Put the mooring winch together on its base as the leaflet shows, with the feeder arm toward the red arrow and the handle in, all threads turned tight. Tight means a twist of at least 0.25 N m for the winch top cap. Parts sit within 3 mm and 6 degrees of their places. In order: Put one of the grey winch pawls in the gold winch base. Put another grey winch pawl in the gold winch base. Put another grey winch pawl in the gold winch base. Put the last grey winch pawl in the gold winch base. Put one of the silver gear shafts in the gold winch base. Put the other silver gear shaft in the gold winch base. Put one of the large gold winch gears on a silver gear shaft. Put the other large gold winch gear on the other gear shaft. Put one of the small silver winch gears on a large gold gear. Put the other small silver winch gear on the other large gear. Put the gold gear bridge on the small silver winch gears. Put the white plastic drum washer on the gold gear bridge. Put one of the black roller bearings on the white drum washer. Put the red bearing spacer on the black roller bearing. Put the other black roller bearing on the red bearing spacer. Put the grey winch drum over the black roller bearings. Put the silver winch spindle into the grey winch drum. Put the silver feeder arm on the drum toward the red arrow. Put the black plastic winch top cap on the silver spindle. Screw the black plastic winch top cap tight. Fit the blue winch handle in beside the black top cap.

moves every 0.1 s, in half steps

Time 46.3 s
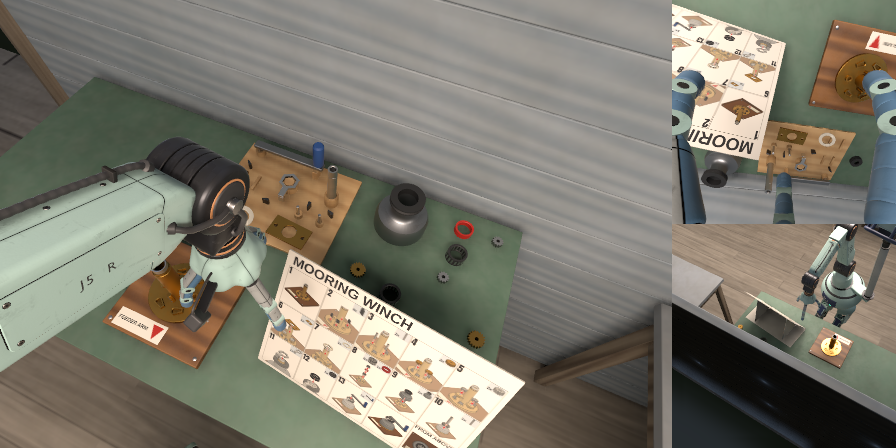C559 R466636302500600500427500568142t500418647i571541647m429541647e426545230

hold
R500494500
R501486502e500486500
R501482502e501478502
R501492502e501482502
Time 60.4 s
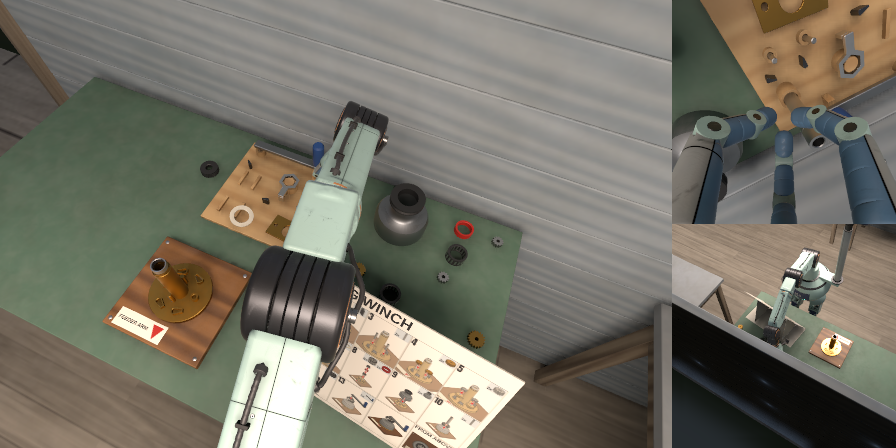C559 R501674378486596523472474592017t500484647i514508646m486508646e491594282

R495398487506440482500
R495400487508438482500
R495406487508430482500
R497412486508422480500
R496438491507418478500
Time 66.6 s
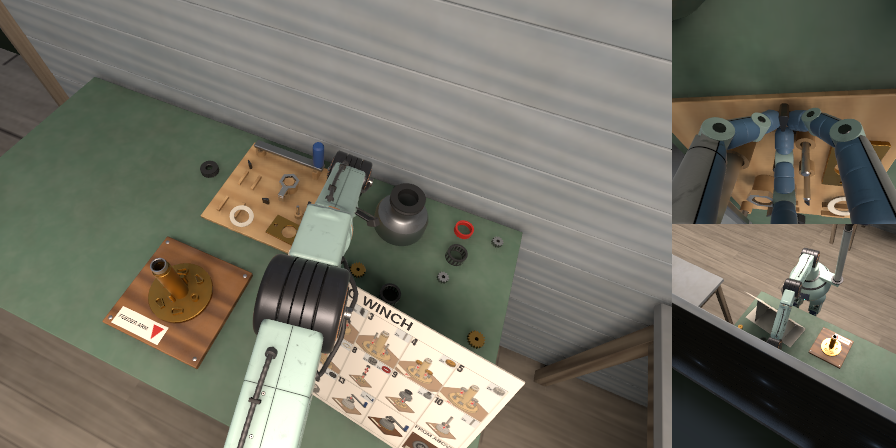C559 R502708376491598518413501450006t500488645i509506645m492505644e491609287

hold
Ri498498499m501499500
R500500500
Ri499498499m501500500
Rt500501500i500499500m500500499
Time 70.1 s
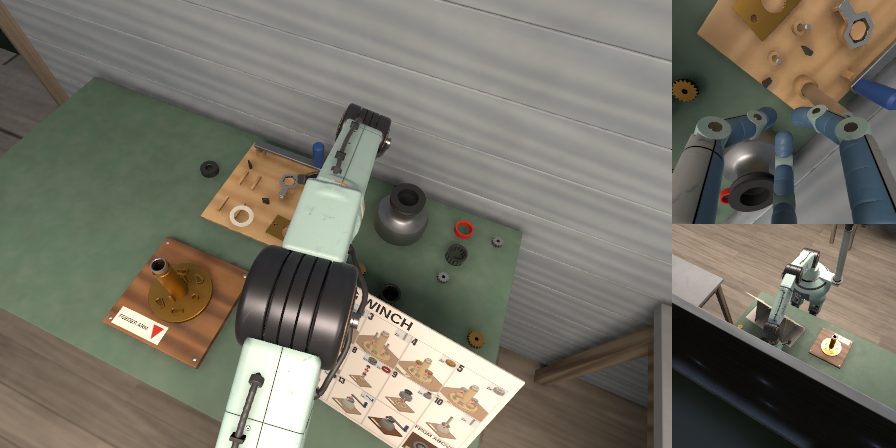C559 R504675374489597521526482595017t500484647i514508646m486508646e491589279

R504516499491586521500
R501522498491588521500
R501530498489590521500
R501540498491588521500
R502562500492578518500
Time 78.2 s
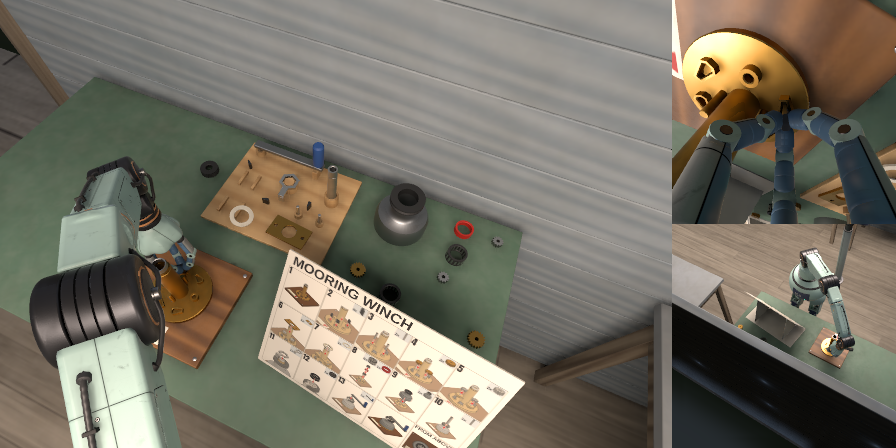C559 R416701338520596479549509587004t500491646i510506646m492505646e438602281

R498502500499502506500
R498502500498502511500
R502504500499502515500
R506504499498504517500
R506504501498504519500
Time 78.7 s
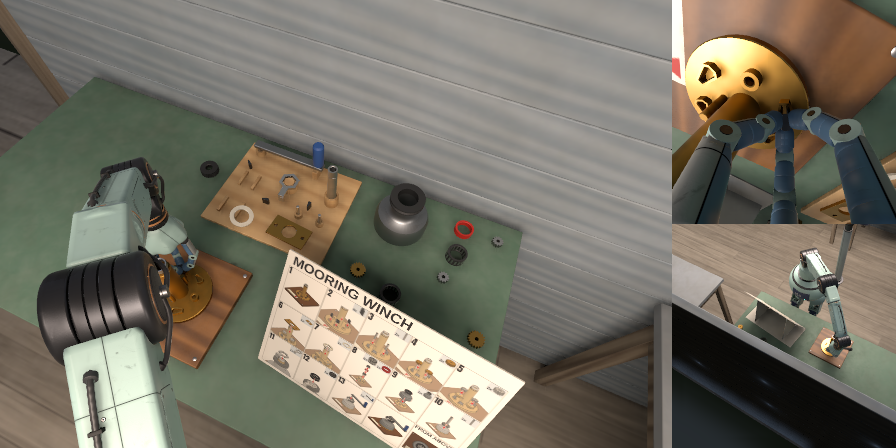C559 R416702338509597478550515586004t500491646i510506646m492505646e441599281

R504502501498504517500
R504500499498504511500
hold
hold
Rt501505497i493494496m504498498
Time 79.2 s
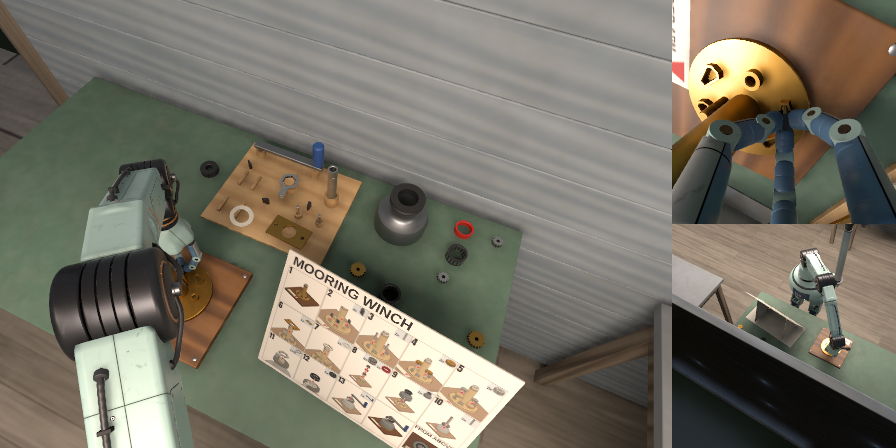C559 R417702338500597477550520584004t500491646i510506646m492505646e444597282

Rt500502499i498498499m501499499
Rt500499500i501501500m499501500
Rt500497500i503502500m497502500
hold
hold
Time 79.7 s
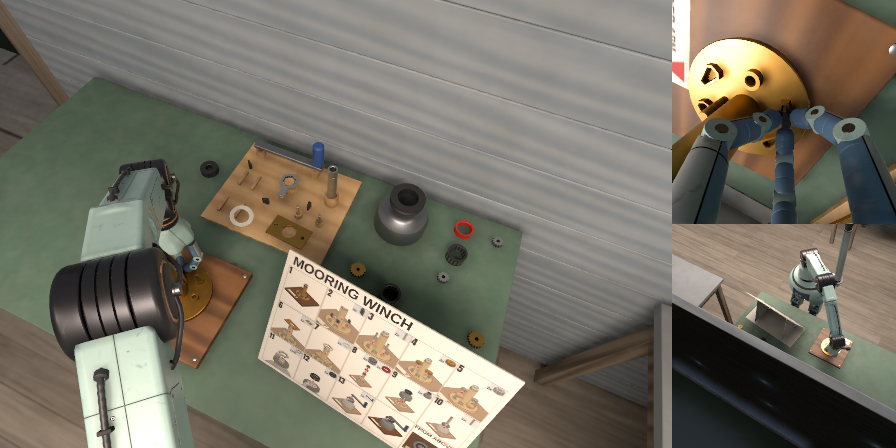C559 R417702338500597477550520584010t500488646i513508647m490507646e444598282

Rt500498500i499499500
hold
Ri499499500m499500501
Rt500499500
hold
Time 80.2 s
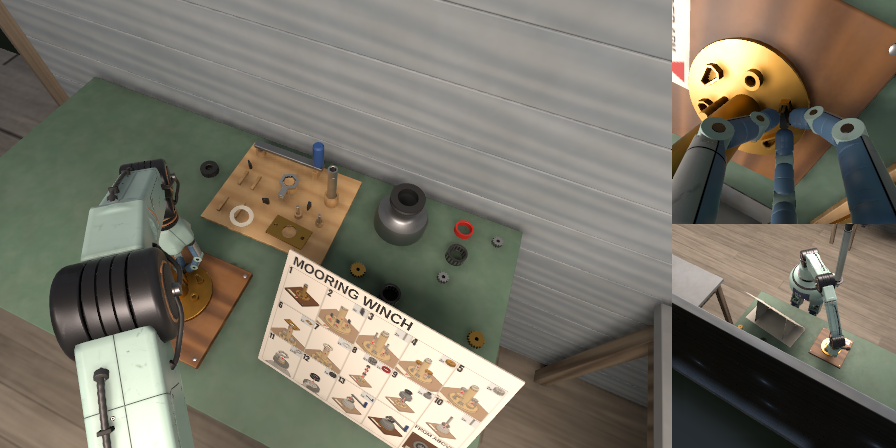C559 R417702338500597477550520584012t500486646i512507647m488507647e444598282

hold
hold
R498474511
R500448525
R510438543504502499500
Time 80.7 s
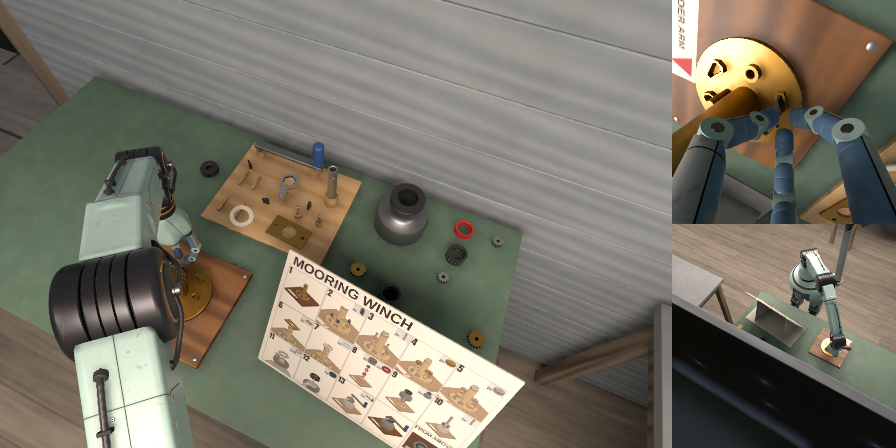C559 R417695342500597478550519584012t500486646i512507647m488507647e444597281

R522442558506506501500
R543468568513510501500
R562494570516514500500
R570506570519516502500
R570508570521518503500
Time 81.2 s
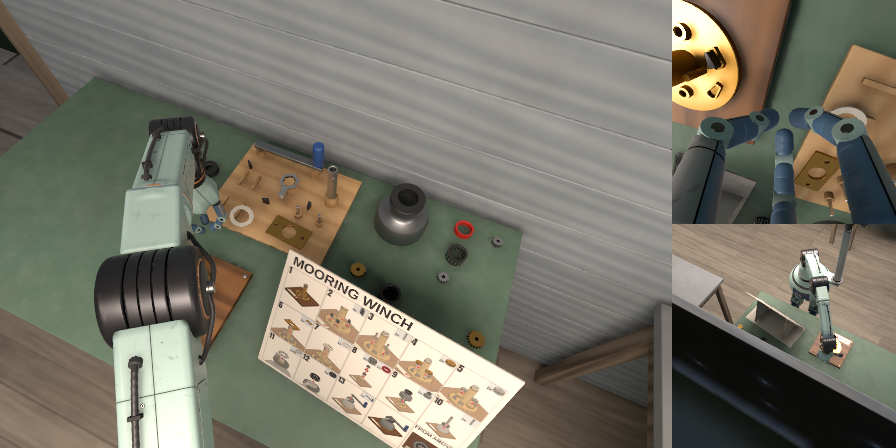C559 R431690361497600491560509579012t500486646i512507647m488507647e452601285

R572508571521518503500
R570506572519516504500
R570508572521516503500
R570510570522518505500
R570508568520518506500
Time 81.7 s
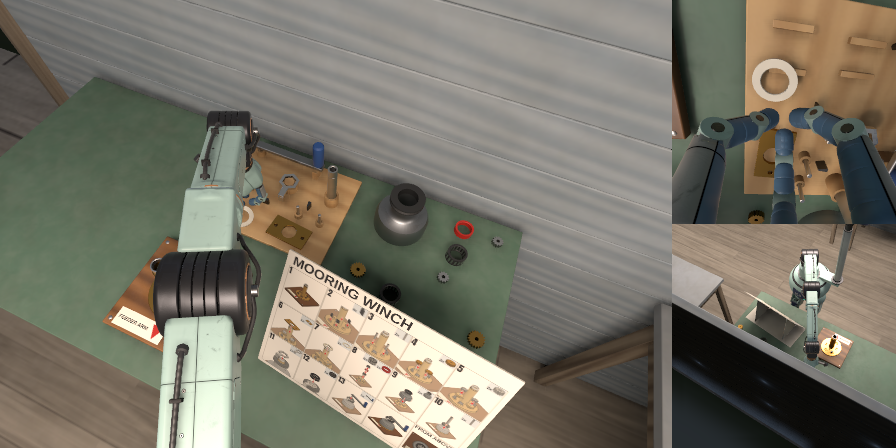C559 R451692380493599511573498569012t500486646i512507647m488507647e463608289

R567514564518516506500
R544528545513510503500
R522538524509504502500
R506526509504502501500
R500508502
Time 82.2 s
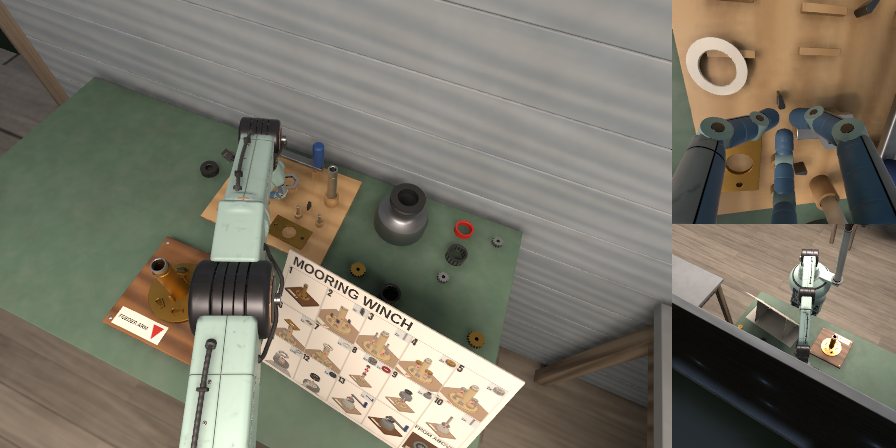C559 R459698389492598519577494563012t500486646i512507647m488507647e468620291

hold
hold
R497522505502500501500t500497500i502501500m497501500
R494544508505502503500
R495548505t500498500m498501500
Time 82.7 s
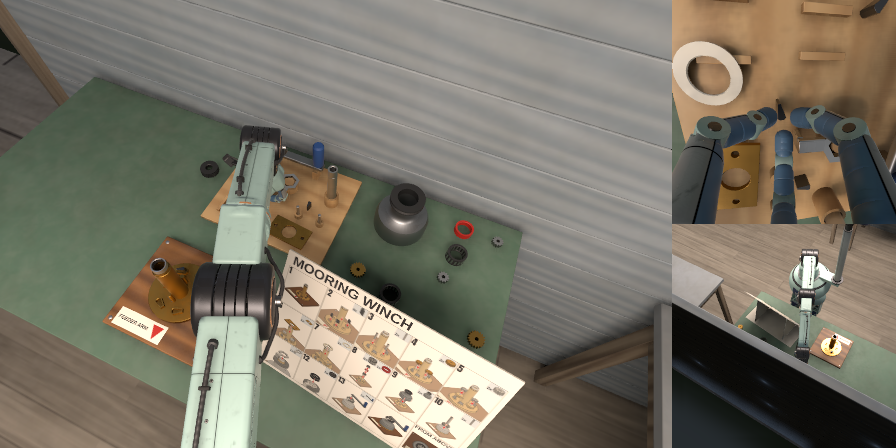C559 R458704390491597521578494562016t500484646i513508647m486508647e468622292

R496538501
R498522500
hold
hold
hold
Rt500505500i496497500m504497500
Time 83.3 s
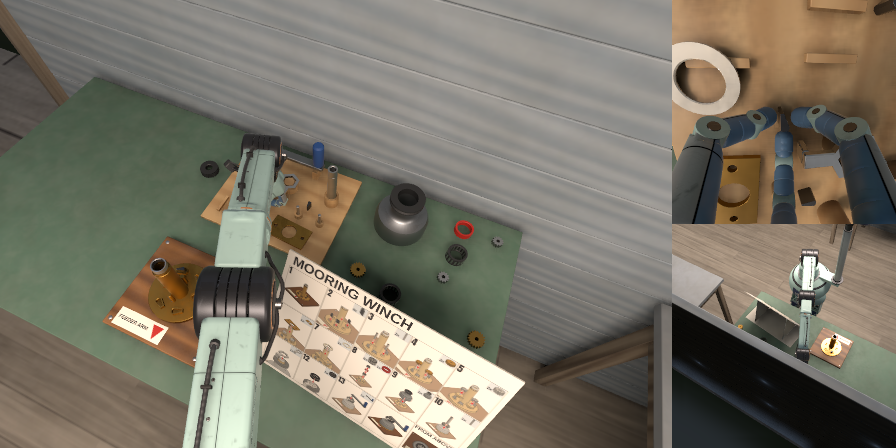C559 R458708390491597521578494562017t500484646i514508647m486508647e468626292

hold
Rt500505500i496497500m505497500
Rt500505500i495497500m505497500
Rt500503500i499500500m503499500
Rt500503498i495497497m505498497
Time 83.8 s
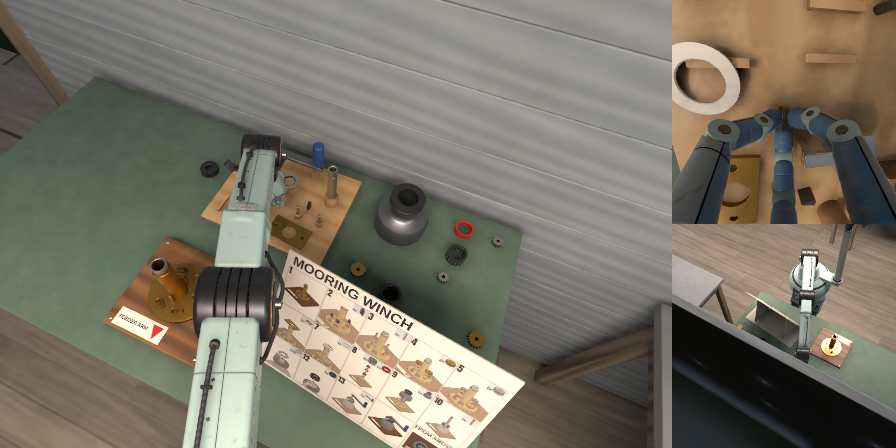C559 R458708390491597521578494562007t500489647i511506648m490505648e468626292

R500502500t500505496i491495494m508495494
Rt500505496m508495494
R500492500m507496496
R500478500
R500472500m507498497
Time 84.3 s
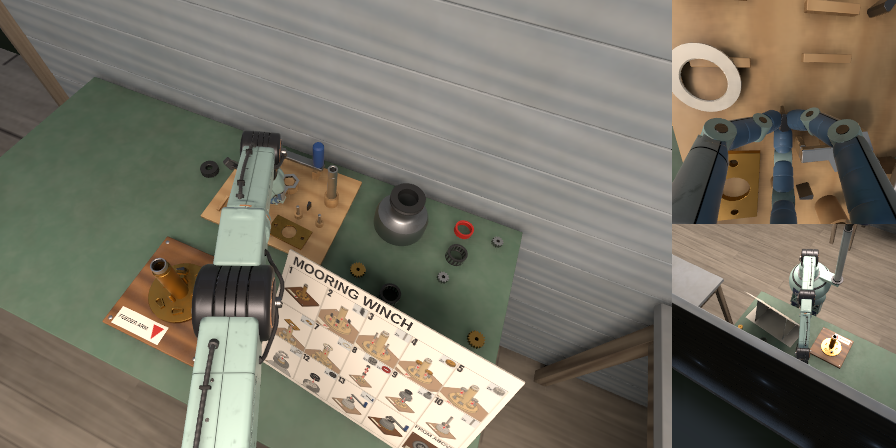C559 R458705390491597521578494562005t500489646i509505646m491504646e468624292

R500472500
R500478500
R500490500
hold
hold
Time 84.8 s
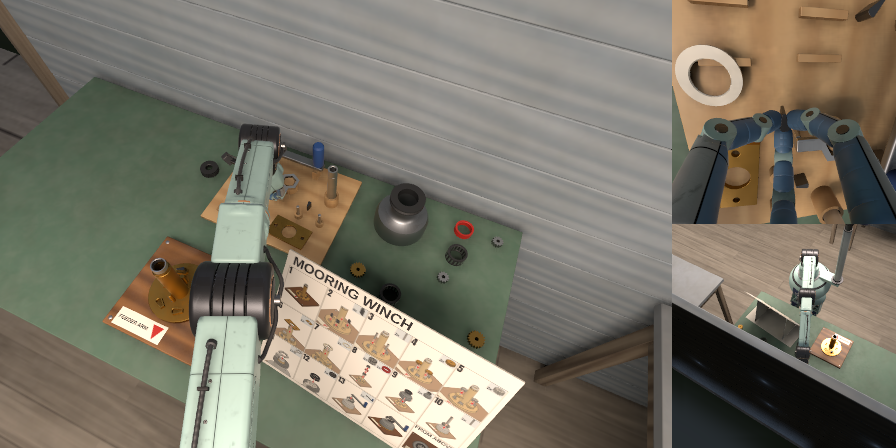C559 R458702390491597521578494562005t500489646i509505646m491505646e468621292

R488494474494508501500
R473490449486514503500
R464482428482520502500
R459484415478524503500t500505498i493494496m507497496
R454480410476524502500
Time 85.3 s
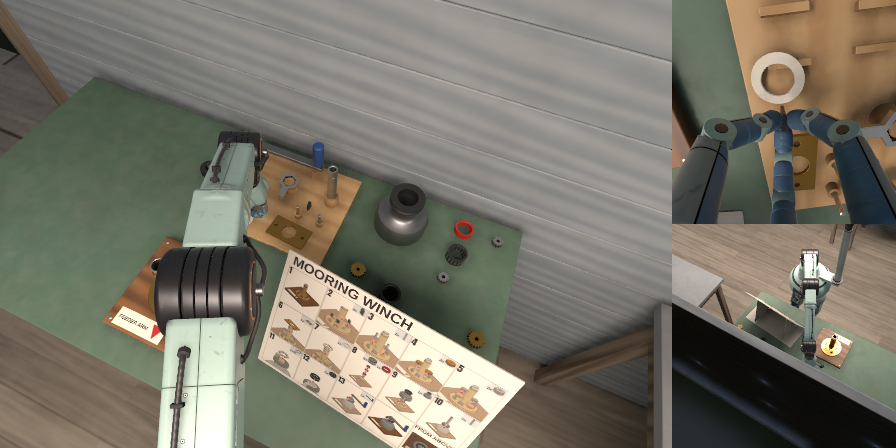C559 R449699372491599509587504549005t500489646i509505646m491504646e465604288

R454482410476526502500
R454482410475526500500
R454482408475526500500
R452482411475526500500
R454484412475524498500
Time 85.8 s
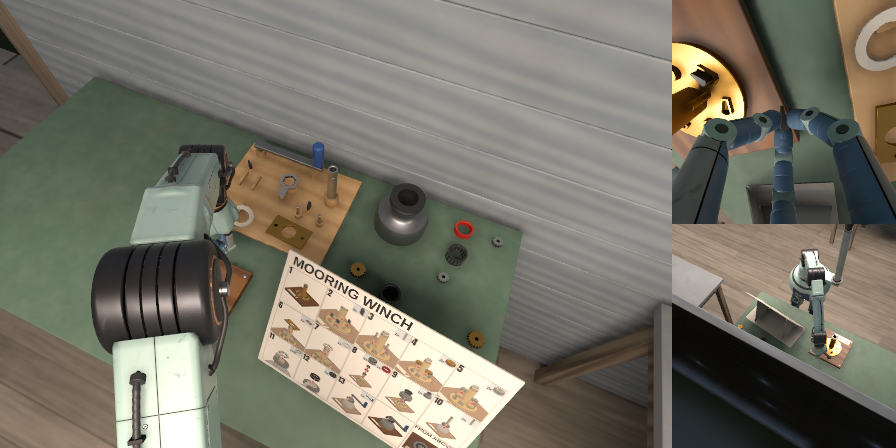C559 R437694347491599490596511524005t500489646i510505646m491504646e459588281

R456494418477522497500
R458508426481520496500
R470530452487512499500
R480540478
R490530492
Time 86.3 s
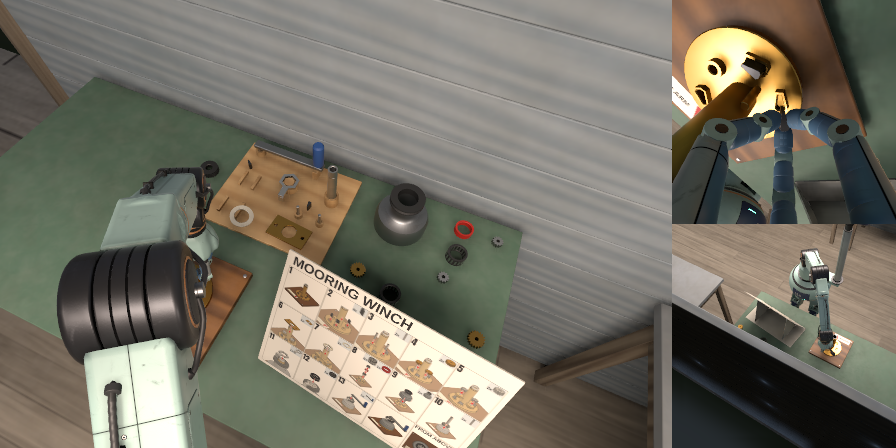C559 R428699333491597479599512512005t500489646i510505646m491504646e454586278

hold
hold
hold
R498502499501500496500
R495504497503498493500
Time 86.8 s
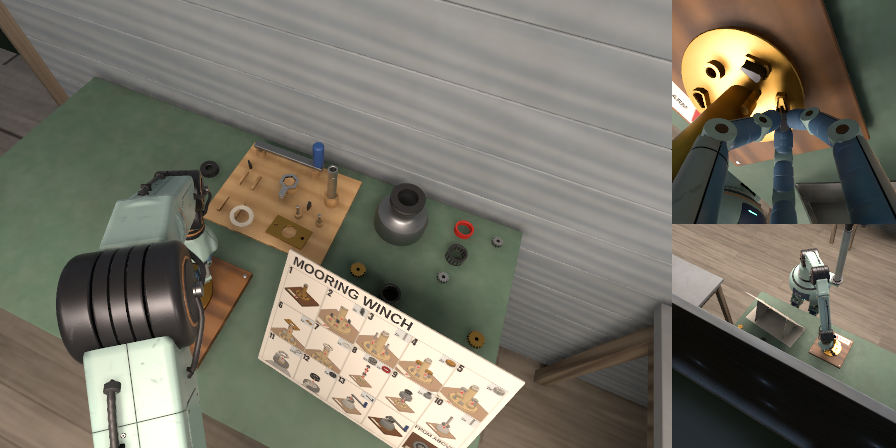C559 R428700333493598480599510512005t500489646i510505646m491504646e453586279

R495506497503498495500
R498506499
R502506500
R500506502
R499506502
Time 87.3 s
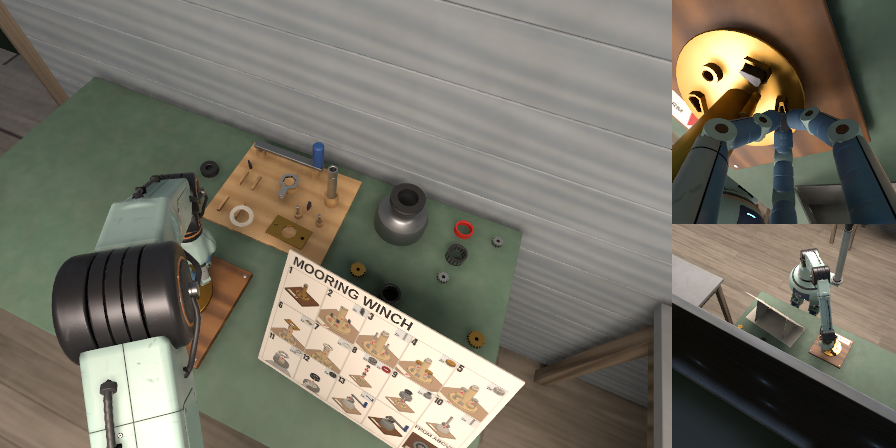C559 R427701333494598481599508513005t500489646i510505646m492504646e452587279

R498504500502500501500m506497497
R499504502505502505500
R500504502508504506500
R500504500510504508500t500506497m505498498
R501504496513504511500
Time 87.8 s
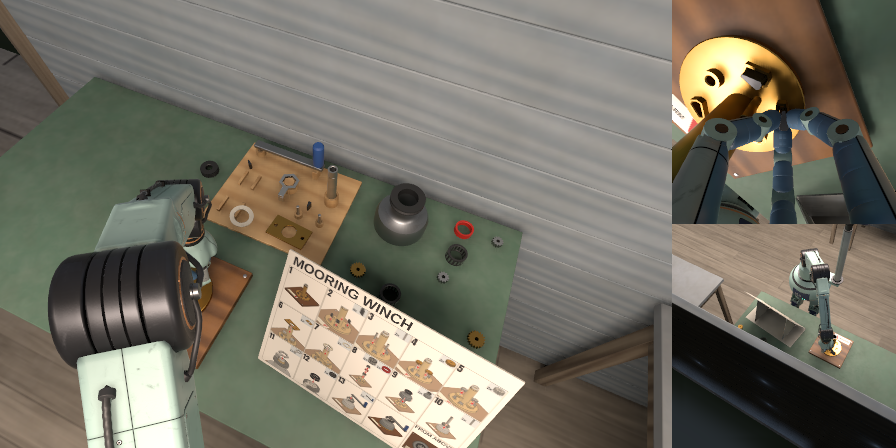C559 R427702333488599488599513511005t500489646i509505646m491504645e454584277

R503506495513504513500
R503504495513504511500
hold
R501500498502502501500
Ri492494495m505498498
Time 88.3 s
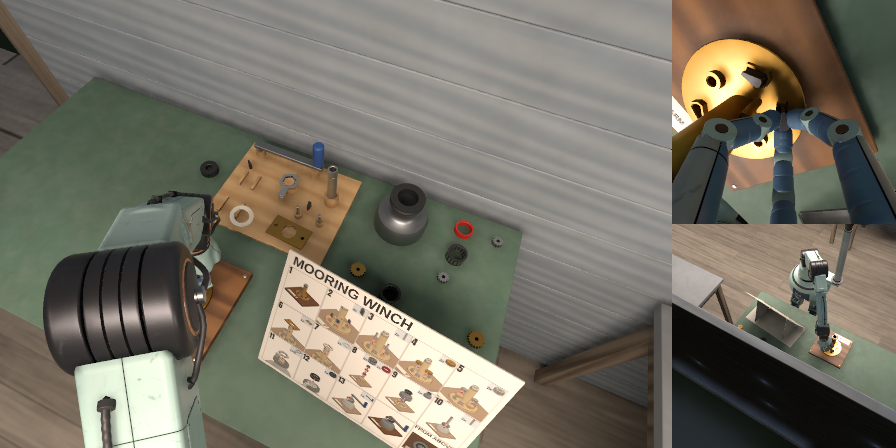C559 R427702332482598495598518509005t500489646i510505646m492504646e456580275

hold
Rt500505498i494495496m503499498
Rt500502499i498498499m501500499
Rt500499500i501501500m499501500
Rt500498500i502501500m498501500
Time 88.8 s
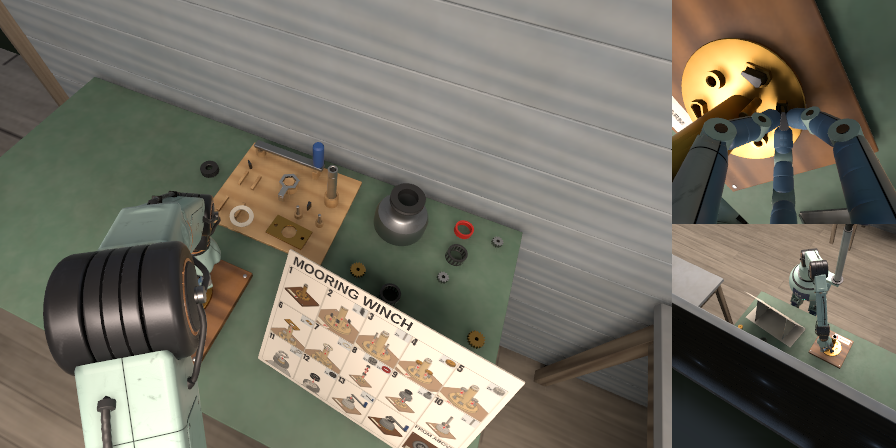C559 R427702332482598495598518509007t500488646i511505647m491505646e456580275

hold
hold
hold
hold
R504482501
R512462505
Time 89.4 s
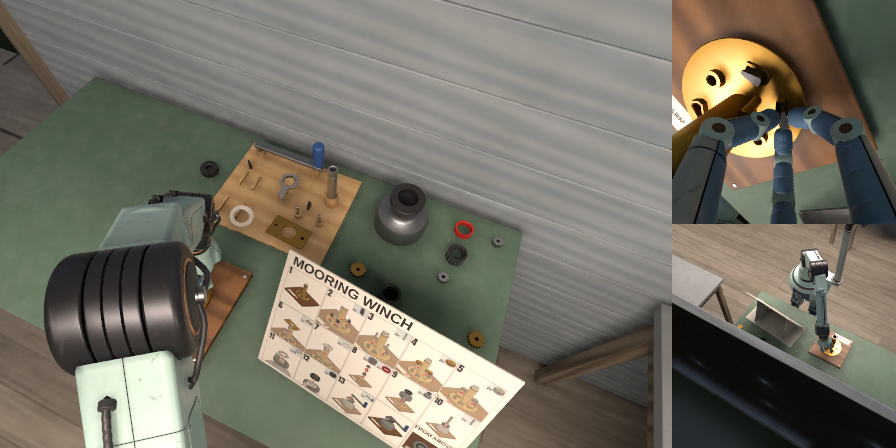C559 R428701332482598495598518509010t500487646i512506646m490505646e457579275

R519450510
R522448513i500501500m499501500
R522454513
R516468508m499501501
R507484504t500499500m499501501
